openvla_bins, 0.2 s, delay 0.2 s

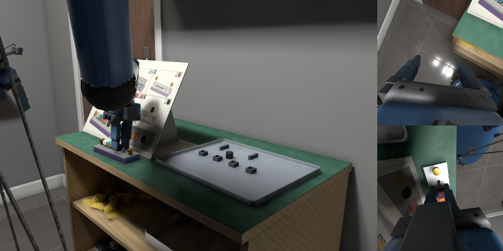R -197 56 937, -10 98 15, -68 5 -74, 23. L -543 -74 1008, 0 73 68, 87 33 -36, 94. Camera 329, 0 -97 -25

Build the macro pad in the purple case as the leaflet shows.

128 125 127 128 128 128 88 128 128 128 128 128 128 255
